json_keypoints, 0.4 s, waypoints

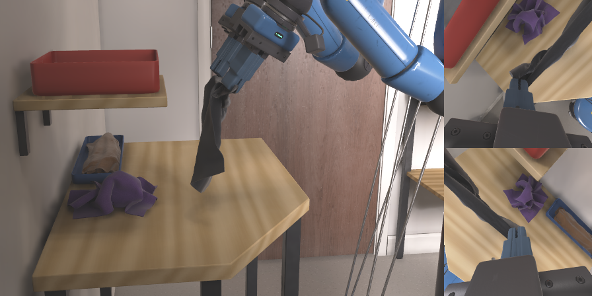R 475 6 262, 59 17 -79, 70 -60 39, 2. L 475 184 261, 55 -15 -82, -76 -48 -43, 2. Base. Camera 614 1100 402, -13 -96 -27, -99 13 0
{"right": {"points": [405.0, -14.9, 357.0, 467.7, 12.3, 257.8, 482.9, -0.8, 266.2]}, "left": {"points": [408.8, 202.3, 359.5, 466.8, 178.8, 256.5, 483.7, 189.5, 265.9]}, "base": [0.0, 0.0, 0.000]}

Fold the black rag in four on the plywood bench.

{"right": {"points": [428.0, -85.0, 368.9, 490.4, -61.1, 268.6, 505.9, -73.5, 277.7]}, "left": {"points": [432.2, 129.6, 373.0, 489.6, 110.3, 269.0, 505.7, 117.6, 278.4]}, "base": [0.0, 0.1, 0.000]}
